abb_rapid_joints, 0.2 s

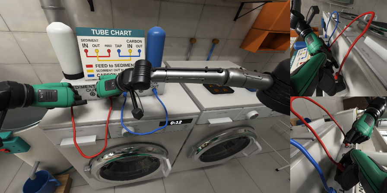R joints 116 36 -99 108 63 -36 -17, 602 33 30, 69 1 -72, -1 100 0, 0, tips 17 40 107, 19 50 108, 7 45 62, -10 43 56, -22 42 51. L joints 113 73 -97 121 90 -33 -57, 571 164 29, 71 0 -71, 0 100 0, 12, tips 19 -28 106, 19 -66 108, 7 -44 68, -10 -41 60, -22 -40 54. Torso joints 127. Base. Camera 218 -19 320, 76 -19 -62, -20 -98 6
T_ROB_R: MoveAbsJ [115.6,36.3,-99.4,107.6,63.3,-35.7,-17.2], vmax, fine, tool0;
T_ROB_R: g_MoveTo 0.0;
T_ROB_R: Set_thumb [17.3,39.8,106.6];
T_ROB_R: Set_index [19.4,49.5,107.6];
T_ROB_R: Set_middle [6.5,45.0,62.4];
T_ROB_R: Set_ring [-10.5,42.9,55.8];
T_ROB_R: Set_little [-21.8,41.9,51.1];
T_ROB_L: MoveAbsJ [112.9,73.4,-96.9,121.5,89.5,-32.6,-56.9], vmax, fine, tool0;
T_ROB_L: g_MoveTo 12.3;
T_ROB_L: Set_thumb [18.8,-27.8,106.2];
T_ROB_L: Set_index [18.6,-65.9,107.6];
T_ROB_L: Set_middle [6.7,-44.3,68.4];
T_ROB_L: Set_ring [-10.1,-41.3,59.8];
T_ROB_L: Set_little [-21.6,-39.8,54.3];
Set_torso [127.0];
Set_base [0.0,0.0,0.0];

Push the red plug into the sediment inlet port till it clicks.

T_ROB_R: MoveAbsJ [115.6,36.2,-99.4,107.5,63.5,-35.7,-17.3], vmax, fine, tool0;
T_ROB_R: Set_thumb [18.4,49.5,101.4];
T_ROB_R: Set_index [21.6,41.2,101.6];
T_ROB_R: Set_middle [6.5,44.8,62.8];
T_ROB_R: Set_ring [-10.7,43.2,55.3];
T_ROB_R: Set_little [-21.4,41.8,51.2];
T_ROB_L: MoveAbsJ [112.7,73.7,-96.8,121.7,89.6,-32.3,-57.1], vmax, fine, tool0;
T_ROB_L: g_MoveTo 11.7;
T_ROB_L: Set_thumb [17.5,-28.4,106.2];
T_ROB_L: Set_index [18.5,-66.2,107.5];
T_ROB_L: Set_middle [5.8,-43.3,73.4];
T_ROB_L: Set_ring [-10.1,-41.0,63.9];
T_ROB_L: Set_little [-21.6,-38.8,58.3];
Set_base [-0.1,0.0,0.0];
